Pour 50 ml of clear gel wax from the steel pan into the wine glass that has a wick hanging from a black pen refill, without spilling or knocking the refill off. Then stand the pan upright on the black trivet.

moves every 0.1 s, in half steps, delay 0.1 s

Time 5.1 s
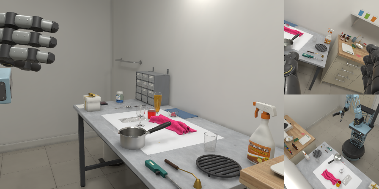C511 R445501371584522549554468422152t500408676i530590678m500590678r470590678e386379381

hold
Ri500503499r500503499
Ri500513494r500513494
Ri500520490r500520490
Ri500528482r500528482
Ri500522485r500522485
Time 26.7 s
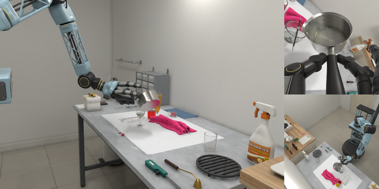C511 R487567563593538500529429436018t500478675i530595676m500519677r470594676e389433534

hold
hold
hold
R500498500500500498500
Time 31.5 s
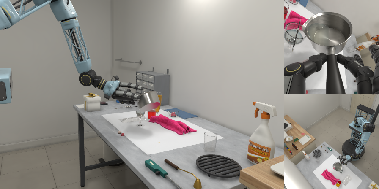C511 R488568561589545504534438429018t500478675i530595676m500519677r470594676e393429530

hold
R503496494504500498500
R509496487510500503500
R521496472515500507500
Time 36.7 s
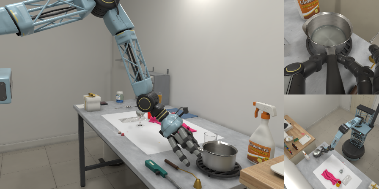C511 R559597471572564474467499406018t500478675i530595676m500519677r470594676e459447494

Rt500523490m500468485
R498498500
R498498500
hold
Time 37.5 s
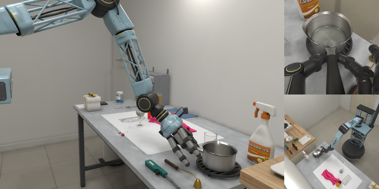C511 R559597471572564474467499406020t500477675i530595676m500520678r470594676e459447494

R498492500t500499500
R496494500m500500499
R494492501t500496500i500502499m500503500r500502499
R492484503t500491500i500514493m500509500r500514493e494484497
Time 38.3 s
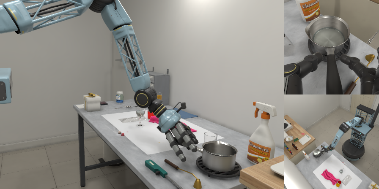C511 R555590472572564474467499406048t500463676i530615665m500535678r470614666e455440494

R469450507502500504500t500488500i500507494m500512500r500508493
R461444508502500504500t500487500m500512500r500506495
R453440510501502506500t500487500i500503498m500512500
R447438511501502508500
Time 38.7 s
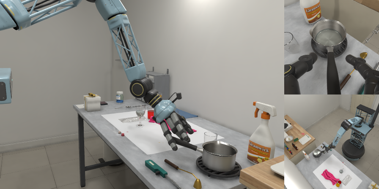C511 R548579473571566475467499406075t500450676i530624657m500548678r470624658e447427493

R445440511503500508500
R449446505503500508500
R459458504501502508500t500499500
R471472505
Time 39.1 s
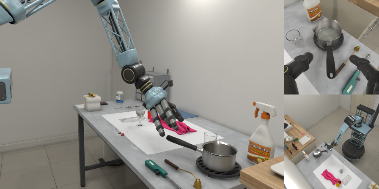C511 R538569475568570476467500406088t500443676i530625657m500555678r470625657e438417492

R484484505500500504500
hold
hold
hold
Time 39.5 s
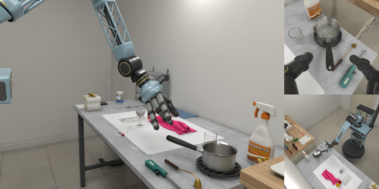C511 R534564476565572476467499406089t500443676i530625657m500555678r470625657e433413493

hold
hold
hold
hold
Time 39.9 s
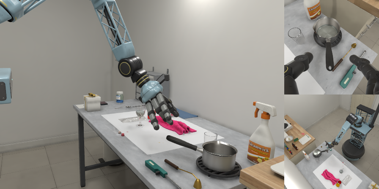C511 R534565476565572476467499406089t500443676i530625657m500555678r470625657e433413493

hold
hold
hold
hold
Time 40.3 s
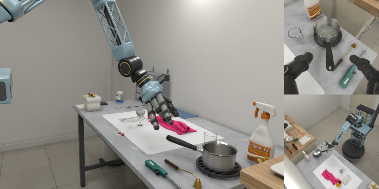C511 R534565476565572476467499406089t500443676i530625657m500555678r470625657e433413493

hold
hold
hold
hold
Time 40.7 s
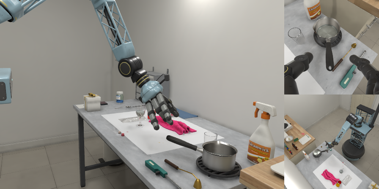C511 R534565476565572476467499406089t500443676i530625657m500555678r470625657e433413493

hold
hold
hold
hold
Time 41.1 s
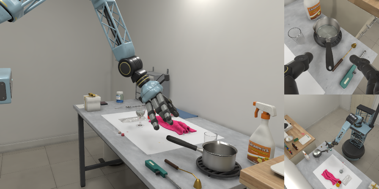C511 R534565476565572476467499406089t500443676i530625657m500555678r470625657e433413493

done
